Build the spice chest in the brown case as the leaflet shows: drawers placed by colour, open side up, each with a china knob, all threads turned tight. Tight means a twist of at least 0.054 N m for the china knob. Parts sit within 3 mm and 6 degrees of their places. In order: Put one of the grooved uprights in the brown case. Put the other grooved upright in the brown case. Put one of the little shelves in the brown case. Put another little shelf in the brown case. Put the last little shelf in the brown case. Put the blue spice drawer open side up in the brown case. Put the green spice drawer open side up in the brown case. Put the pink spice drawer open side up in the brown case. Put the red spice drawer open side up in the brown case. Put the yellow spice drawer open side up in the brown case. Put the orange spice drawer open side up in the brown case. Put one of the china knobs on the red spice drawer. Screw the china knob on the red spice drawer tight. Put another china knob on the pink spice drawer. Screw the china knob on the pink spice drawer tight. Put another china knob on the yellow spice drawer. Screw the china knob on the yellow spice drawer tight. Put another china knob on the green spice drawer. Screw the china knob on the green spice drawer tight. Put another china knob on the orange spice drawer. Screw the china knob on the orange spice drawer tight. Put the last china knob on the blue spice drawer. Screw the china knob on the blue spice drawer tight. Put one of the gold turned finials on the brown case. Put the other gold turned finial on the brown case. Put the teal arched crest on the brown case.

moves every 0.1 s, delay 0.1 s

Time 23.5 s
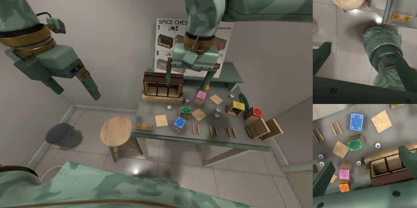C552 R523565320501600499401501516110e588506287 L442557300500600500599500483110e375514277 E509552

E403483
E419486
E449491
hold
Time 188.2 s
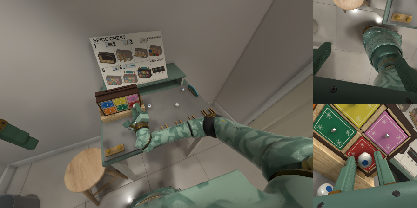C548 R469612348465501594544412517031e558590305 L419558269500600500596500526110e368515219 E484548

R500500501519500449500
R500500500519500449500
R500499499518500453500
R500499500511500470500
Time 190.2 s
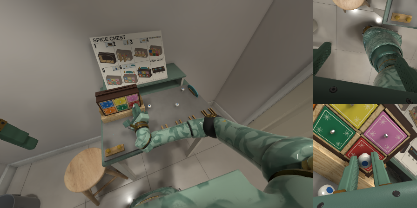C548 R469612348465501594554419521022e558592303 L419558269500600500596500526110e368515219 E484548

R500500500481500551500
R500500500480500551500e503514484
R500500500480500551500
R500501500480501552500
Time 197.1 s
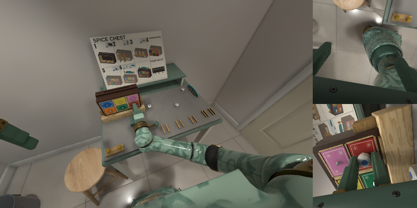C548 R469611348465500594488599495023e559610279 L419558269500600500596500526110e368515219 E484548

R500501499497500507511
R500501499
hold
hold
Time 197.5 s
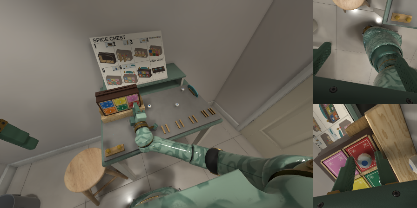C548 R469612348464501593473596489034e558611277 L419558269500600500596500526110e368515219 E484548

hold
hold
R505499490499500500500
R510498483497500500500
R518499488491501500500
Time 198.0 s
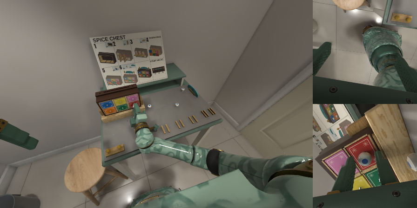C548 R470612345464502593473595487034e559611276 L419558269500600500596500526110e368515219 E484548

R525501500485501499504e519500498
R534504510477502497500e522497504
R541505515472503496500e521495506
R544504515468503496500e515495508
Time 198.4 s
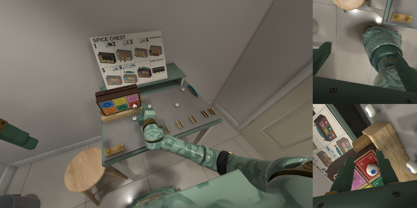C548 R482613346467527590475590464038e567611274 L419558269500600500596500526110e368515219 E484548

R544503515468504496500e506495511
R542503515468505495500e496495514
R542503514468506494500e487494518
R542503513468506494500e480492521
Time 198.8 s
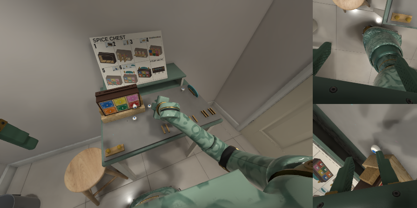C548 R499614352473562573477570432038e571609278 L419558269500600500596500526110e368515219 E484548

R543502514468507493500e475489525
R544502514468508492500e472485529
R544501514469508492500e474480532
R540501513472507492500e491474536
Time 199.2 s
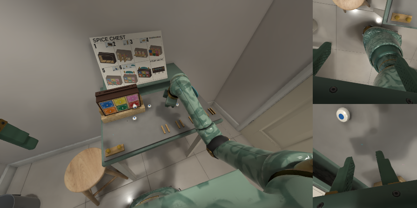C548 R519615358487593535474531408038e563605288 L419558269500600500596500526110e368515219 E484548

R535500512476507492500e513467539
R528501510482506493500e524467533
R521502506487505495500e522472524
R511502502493503497500
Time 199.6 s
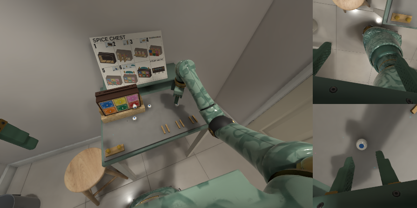C548 R532616363499600504468504405038e565592302 L419558269500600500596500526110e368515219 E484548

R504500500497501499500
hold
hold
R499515500e496507495
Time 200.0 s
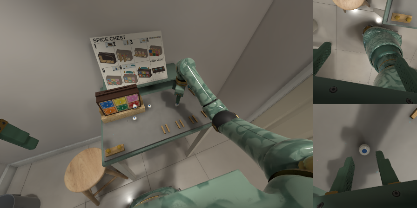C548 R534617363500600499466500406038e569588306 L419559269500600500596500526110e368515219 E484548

R498528501e496511492
R498530501e500509493
R500524500e502506494
R501514500
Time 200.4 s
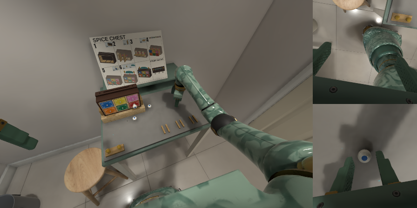C548 R534627364500600499466499406038e568591303 L419558268500600500596500526110e368515219 E484548

hold
hold
hold
hold
R500499499501500500462
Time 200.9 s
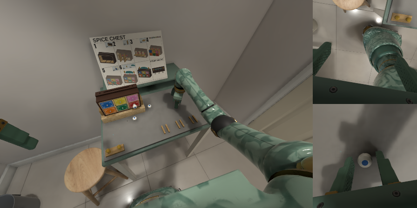C548 R534629364500600500466500406038e568592303 L419558269500600500596500526110e368515219 E484548

hold
R500500499500500500500
hold
R500500500
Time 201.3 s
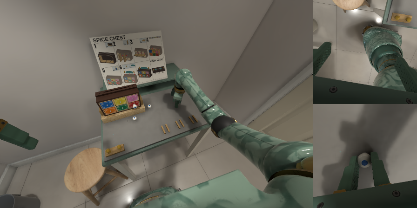C548 R534629364500600500466500406022e568592302 L419558269500600500596500526110e368515219 E484548

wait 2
R500493500501497501500
R499486500502492501500
R496486499505484501500
R493489497507476501500
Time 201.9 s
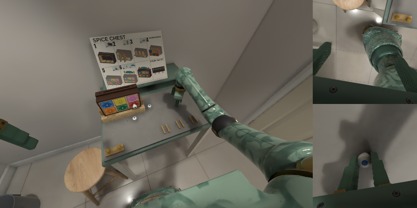C548 R534626364499600502471501404022e569592303 L419558269500600500596500526110e368515219 E484548

R490492495509471501500
R488492495510469501500
R487493494511468499500e504509489
R486493494512468498500e504509490
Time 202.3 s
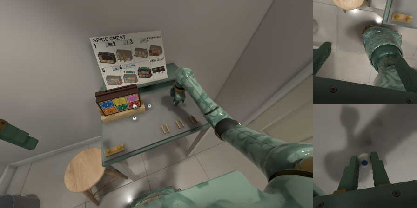C548 R529622362495599513511514402022e572594300 L419558269500600500596500526110e368515219 E484548

R485494494512468497500e506507490
R486495494512469496500e508505492
R486494495513469495500e509504493
R486495494514469494500e509503494
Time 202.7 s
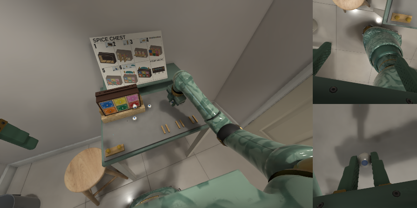C548 R524620360491596526549527417022e574597296 L419558269500600500596500526110e368515219 E484548

R486494495514470493500e509501495
R487494495514470491500
R486495495514471490500
R486495495515472489500
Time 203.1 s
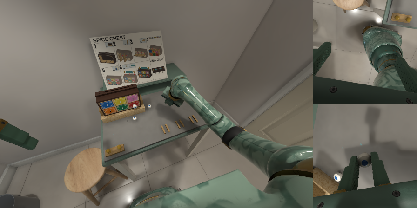C548 R517618358485590541585533460022e578598294 L419558269500600500596500526110e368515219 E484548

R486494495515472489500
R486494495516472488500
R486494495516473486500
R486494495516475485500
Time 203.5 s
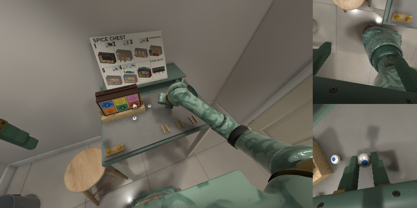C548 R511616356480582554598520505022e582596294 L419558269500600500596500526110e368515219 E484548

R486494495517475485500
R486494495517476484500e505496503
R486494495517476483500e502496504
R486494496517477482500
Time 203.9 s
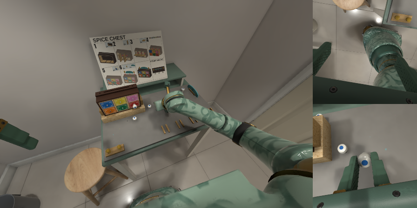C548 R505613353476572565590492542022e584593296 L419558269500600500596500526110e368515219 E484548

R486494496518478481500
R485493495519479481500
R486494494518481480500
R486494495518482479500
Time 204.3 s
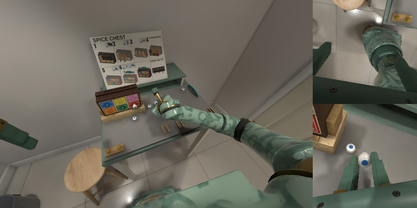C548 R499611352472561574565455561022e585591299 L419558268500600500596500526110e368515219 E484548

R485493495519482478500
R485493495519483478500
R485494495520485478500
R485494495520486477500
